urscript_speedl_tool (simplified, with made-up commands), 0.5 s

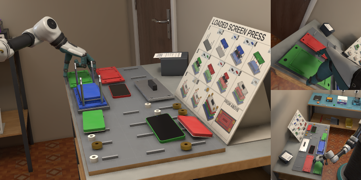R -257 420 1523, 0 100 1, 97 0 23, 96, tips 15 -9 124, 24 103 125, 6 102 125, -10 40 66, -22 39 59. Base. Camera 1327, -2 32 95, 100 7 0

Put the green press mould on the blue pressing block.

speedl(in_tool([-0.001, 0.000, 0.034, 0.00, 0.00, 0.00]), a=5)
rq_move(0)
set_thumb([0.000, 0.000, 0.000])
set_index([0.000, 0.000, 0.000])
set_middle([0.000, 0.000, 0.000])
set_ring([0.000, 0.000, 0.000])
set_little([0.000, 0.000, 0.000])
set_base([0.000, 0.000, 0.000])
